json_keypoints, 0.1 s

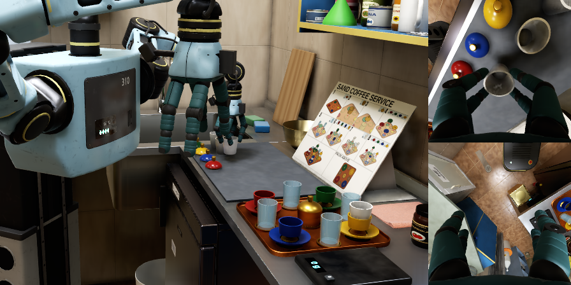R 423 -264 335, 0 0 -100, 0 100 0, 112, tips 19 -66 131, 19 66 131, -19 66 131, -19 -66 131. L 164 625 84, 0 0 -100, 28 96 0, 33, tips 19 24 131, 19 -25 131, -19 -24 131, -19 23 131. Base. Camera 709 -939 526, -35 90 -27, 93 37 3
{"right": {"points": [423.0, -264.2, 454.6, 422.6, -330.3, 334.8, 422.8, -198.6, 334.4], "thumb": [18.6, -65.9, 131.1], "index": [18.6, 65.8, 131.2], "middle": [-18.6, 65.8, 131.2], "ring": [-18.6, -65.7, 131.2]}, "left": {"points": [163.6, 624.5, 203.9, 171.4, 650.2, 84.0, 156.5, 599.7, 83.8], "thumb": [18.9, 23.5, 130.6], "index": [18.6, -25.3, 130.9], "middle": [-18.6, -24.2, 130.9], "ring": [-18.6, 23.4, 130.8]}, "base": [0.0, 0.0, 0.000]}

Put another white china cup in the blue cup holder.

{"right": {"points": [423.3, -264.7, 454.5, 422.8, -330.7, 334.6, 423.0, -199.0, 334.4], "thumb": [18.6, -65.8, 131.2], "index": [18.6, 65.7, 131.2], "middle": [-18.6, 65.7, 131.2]}, "left": {"points": [192.5, 581.0, 235.3, 198.1, 599.4, 115.4, 187.1, 563.1, 115.3], "thumb": [18.8, 17.8, 129.2], "index": [18.6, -14.3, 128.4], "middle": [-18.6, -14.2, 128.4], "ring": [-18.6, 13.6, 128.1]}, "base": [0.1, 0.0, 0.000]}
